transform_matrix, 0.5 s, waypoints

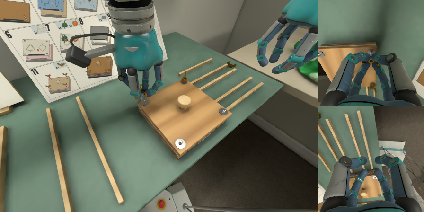R 291 -343 928, 0 0 -100, -75 66 0, 26, tips 0 -20 123, 20 0 123, 0 20 123, -20 0 123. L 355 -64 881, 0 0 -100, 52 85 0, 9, tips 0 11 123, 11 0 122, 0 -12 123, -12 0 123. Base. Head -20 50. Camera 149 -26 1076, 60 -22 -77, -34 -94 0
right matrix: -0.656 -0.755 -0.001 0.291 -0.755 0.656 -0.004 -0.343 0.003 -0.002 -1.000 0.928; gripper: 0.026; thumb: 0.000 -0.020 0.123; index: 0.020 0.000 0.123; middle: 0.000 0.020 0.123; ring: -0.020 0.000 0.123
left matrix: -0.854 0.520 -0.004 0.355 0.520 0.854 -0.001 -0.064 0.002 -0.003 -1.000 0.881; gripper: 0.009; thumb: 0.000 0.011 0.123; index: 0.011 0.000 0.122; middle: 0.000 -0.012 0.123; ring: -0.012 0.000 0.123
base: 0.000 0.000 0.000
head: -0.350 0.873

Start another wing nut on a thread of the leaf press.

right matrix: -0.656 -0.755 0.000 0.291 -0.755 0.656 -0.004 -0.342 0.003 -0.002 -1.000 0.929
left matrix: -0.854 0.520 -0.003 0.357 0.520 0.854 -0.002 -0.064 0.002 -0.003 -1.000 0.869; gripper: 0.000; thumb: -0.001 0.006 0.121; index: 0.004 0.000 0.119; middle: -0.002 -0.003 0.118; ring: -0.003 0.000 0.119
base: 0.000 0.000 -0.001
